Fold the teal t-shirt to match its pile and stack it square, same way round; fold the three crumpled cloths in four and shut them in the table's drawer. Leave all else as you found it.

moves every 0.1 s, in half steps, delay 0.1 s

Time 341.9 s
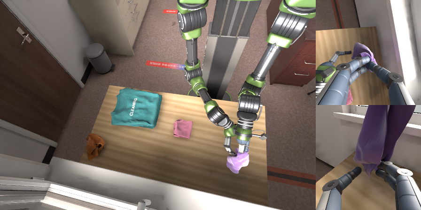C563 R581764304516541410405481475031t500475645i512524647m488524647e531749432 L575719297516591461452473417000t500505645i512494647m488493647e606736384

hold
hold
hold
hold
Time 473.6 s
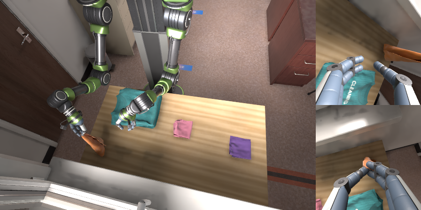C563 R365731328491591459407508536000t500493646i512504647m488504648e380730424 L426741337468591473408464488023t500520645i512481647m488481647e493742421

hold
hold
hold
hold
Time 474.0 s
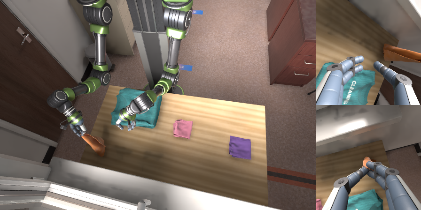C563 R365731328491591459407508536000t500493646i512504647m488504648e380730424 L426741337468591473408464488023t500520645i512481647m488481647e493742421

hold
hold
hold
hold
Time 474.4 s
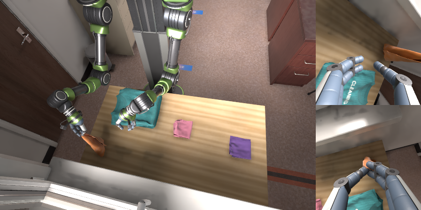C563 R365731328491591459407508536000t500493646i512504647m488504648e380730424 L426741337468591473408464488023t500520645i512481647m488481647e493742421

hold
hold
R505488503499502498500 L517498501500498500500
R512478505499504496500 L535496500
